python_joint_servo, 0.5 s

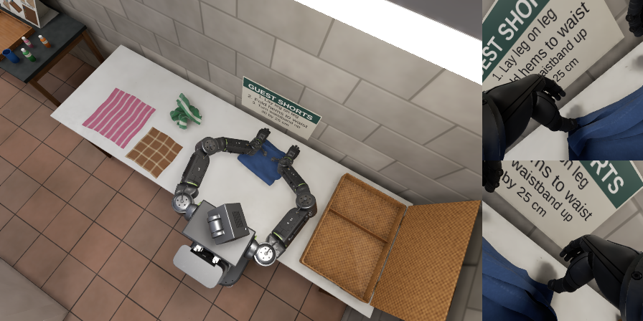R joints 86 18 -121 72 20 -47 106, 703 -88 72, 39 -1 -92, 92 -2 39, 49, tips 13 9 105, 17 70 105, 3 70 106, -11 71 102, -23 72 92. L joints 87 19 -121 72 19 -43 106, 708 94 77, 39 -1 -92, -92 2 -39, 48, tips 13 -10 105, 18 -70 105, 3 -70 105, -11 -70 102, -23 -72 91. Torso joints 723. Base. Camera 2 -100 1583, 31 15 -94, 51 -86 3
right.servo_j([1.500, 0.307, -2.105, 1.252, 0.345, -0.818, 1.858])
right.gripper.move(0.049)
right.move_thumb(0.013, 0.009, 0.105)
right.move_index(0.017, 0.070, 0.105)
right.move_middle(0.003, 0.070, 0.106)
right.move_ring(-0.011, 0.071, 0.102)
right.move_little(-0.023, 0.072, 0.092)
left.servo_j([1.513, 0.333, -2.111, 1.250, 0.330, -0.748, 1.842])
left.gripper.move(0.048)
left.move_thumb(0.013, -0.010, 0.105)
left.move_index(0.018, -0.070, 0.105)
left.move_middle(0.003, -0.070, 0.105)
left.move_ring(-0.011, -0.070, 0.102)
left.move_little(-0.023, -0.072, 0.091)
torso.move(0.723)
base.move(0.000, 0.000, 0.000)

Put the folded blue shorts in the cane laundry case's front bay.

right.servo_j([1.728, 0.418, -2.142, 1.470, 0.841, -0.835, 1.555])
right.move_index(0.017, 0.071, 0.106)
right.move_middle(0.003, 0.071, 0.105)
right.move_little(-0.024, 0.072, 0.091)
left.servo_j([1.726, 0.447, -2.137, 1.456, 0.852, -0.771, 1.491])
left.move_thumb(0.013, -0.008, 0.105)
left.move_little(-0.023, -0.072, 0.092)
